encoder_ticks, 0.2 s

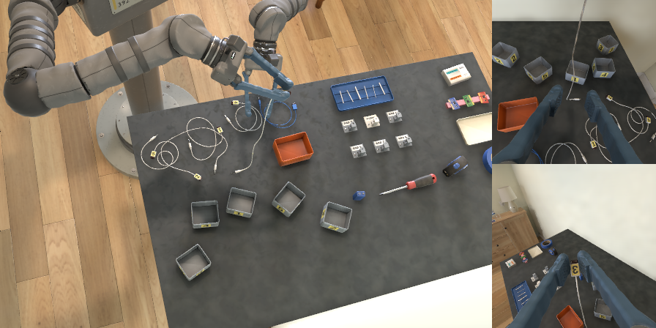R joints 110 29 -86 107 67 -60 -99, 634 64 1311, 78 55 -30, 57 -82 0, 13. L joints 50 42 -42 127 79 -90 -128, 558 90 1048, 60 -48 -64, -63 -78 0, 36. Camera 941 -390 2226, -22 28 -93, 60 80 10
3301,2376,1067,3265,2810,1366,916,13,2612,2521,1566,3488,2943,1021,596,36

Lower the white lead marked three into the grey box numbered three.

3301,2376,1067,3265,2810,1366,916,0,2626,2458,1542,3405,2902,1040,558,36
